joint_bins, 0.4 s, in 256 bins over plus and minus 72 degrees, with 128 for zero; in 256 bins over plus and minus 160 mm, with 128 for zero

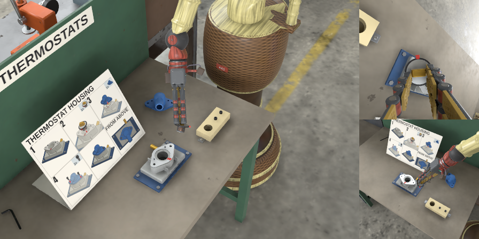R joints 0 9 44 94 83 22 -21, 665 106 155, 47 38 -80, 67 44 60, 26. Torso joints 270. Camera 1595 790 1405, -54 -40 -74, -59 81 -1

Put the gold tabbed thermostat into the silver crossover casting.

125 161 82 130 61 137 218 0 128
